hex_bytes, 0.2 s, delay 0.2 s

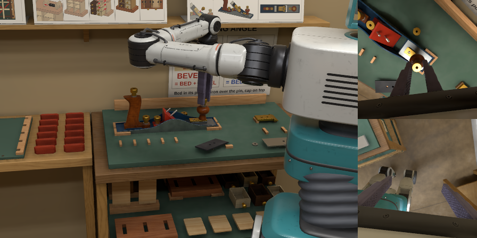R 682 380 1104, 0 100 0, 96 0 -27, 128. L 109 564 1380, 0 100 0, 53 0 85, 28. Base. Camera 682, 2 42 91, 100 -4 0

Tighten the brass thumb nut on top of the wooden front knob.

8008008008008008000008028007FC7EE80CDA7DE5800800800
